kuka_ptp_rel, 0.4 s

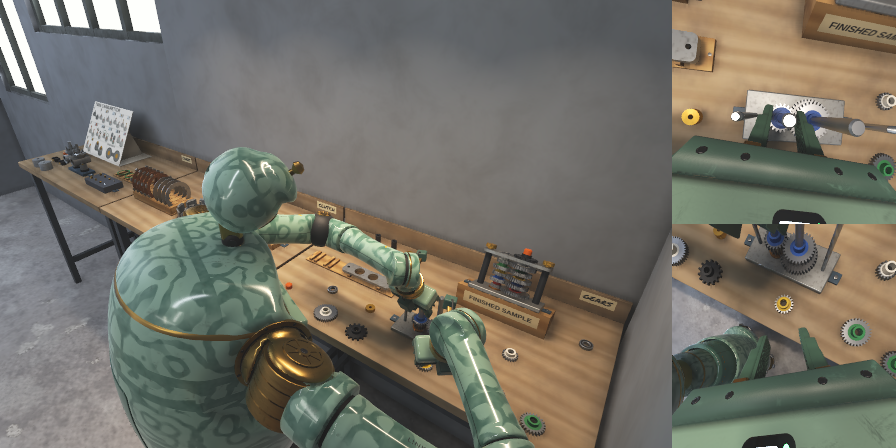R joints 72 64 -68 131 100 -78 -155, 425 -170 957, 24 44 -86, 88 -47 1, 41. L joints 82 7 -83 93 87 -125 -40, 533 -2 926, 47 14 -87, 29 -96 0, 31. Torso joints 297. Base. Camera -52 -618 1648, 42 76 -49, 87 -49 -2

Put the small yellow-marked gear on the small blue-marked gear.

R: PTP_REL {A1 0.22, A2 -3.68, A3 -0.82, A4 -1.92, A5 -1.65, A6 -0.90, A7 1.87}
L: PTP_REL {A1 10.91, A2 1.25, A3 2.56, A4 2.44, A5 15.74, A6 -7.06, A7 4.65}
